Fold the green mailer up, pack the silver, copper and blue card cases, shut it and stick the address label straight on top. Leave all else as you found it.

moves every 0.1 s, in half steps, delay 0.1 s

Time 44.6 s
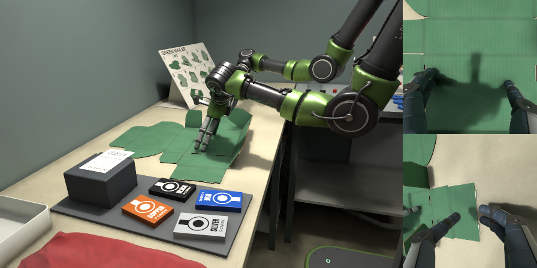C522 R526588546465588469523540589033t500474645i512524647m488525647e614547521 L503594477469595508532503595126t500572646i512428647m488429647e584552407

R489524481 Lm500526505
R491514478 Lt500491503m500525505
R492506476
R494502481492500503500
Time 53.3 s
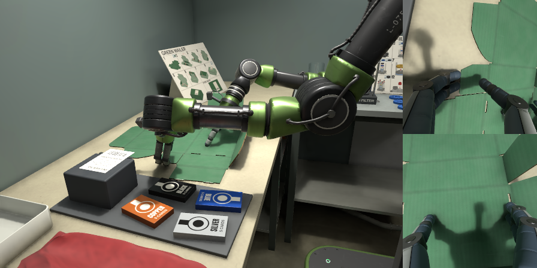C522 R508594488454588515525496597126t500426645i512572647m488573646e624554495 L473592446485589543522461589032t500525646i512476647m488476646e563544396

Rm500491503 L504502518510500498500
R508534502 L502502510521500495500
Rt500503502 L500500504531500491500m500504501
L499496502537500490500m500506501
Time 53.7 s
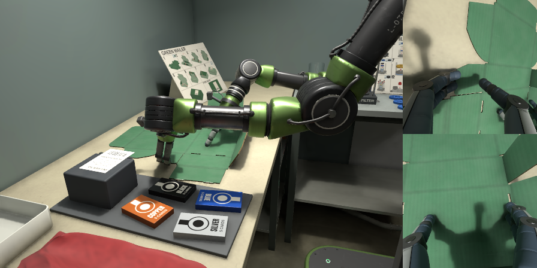C522 R508594488454587515525496597126t500426645i512572647m488573646e624554495 L473591448485587547522457587035t500525646i512476647m488470646e563544396

Rm500490503 L500492500539500489500m500508500
Rt500503501 L499486502539500489500m500510500
L501478507533500492500m500513499
L503470513523500494500m500515498
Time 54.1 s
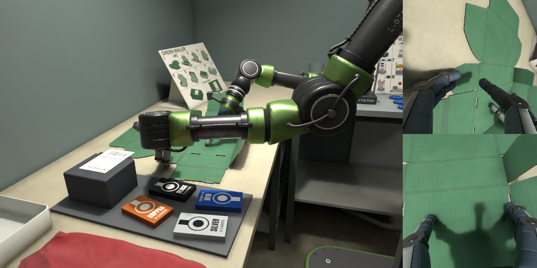C522 R508594488454587515525496597126t500426646i512572647m488573646e624554495 L473589447490577562519440578037t500525646i512476647m488466648e561543394

Rm500489503 L506462523510500498500m500519497
L508458533495500502500m500523496
Rm500488504 L513460549481500506500m500525495
Rm500487504 L517466563473500509500m500527494
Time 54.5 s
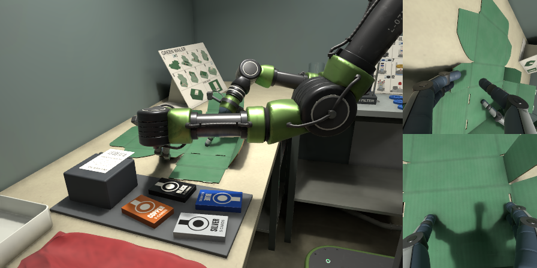C522 R508594488454587515526497597126t500427646i512572647m488574645e624554495 L473583449490576564519438576038t500525646i512476647m488463649e561544393

Rt500502500 L523476577474500507500m500529493
Rm500485505 L528486586m500529493
L528504591493500501500
Rm500484505 L523510583m500505499
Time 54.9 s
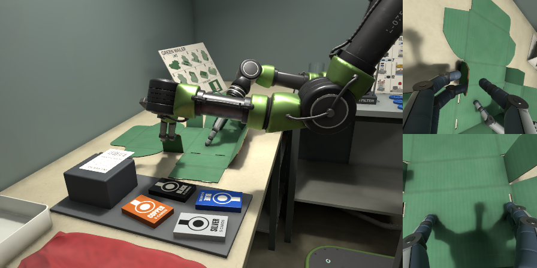C522 R509594488454588516527497596126t500427645i512572647m488574645e624554495 L476579459487584553521450584025t500525646i512476647m488491642e564545398

Rt500502501 L520520575m500499501
Rm500484505 L518532570m500495502
L516544562m500492503
L514552552m500490503
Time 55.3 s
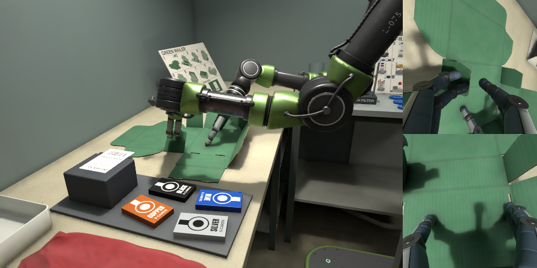C522 R509594488454588516527496596126t500427645i512572647m488574646e624554495 L479582471487584553521450584025t500525646i512476647m488490643e565545402

Rt500503502m500483506 L509544536500500500500m500489503
L506530519m500489503
Lm500490502
Rm500482505 Lm500492502
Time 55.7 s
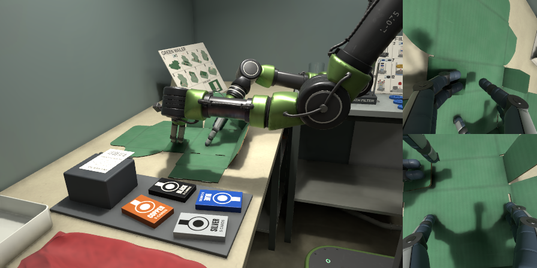C522 R509594488454588516527496596126t500427646i512572647m488574646e624554495 L481588477487584553521450584031t500525646i512476647m488479646e566545405

Lm500494501
Lm500495501
hold
Rm500481505 Lm500498500
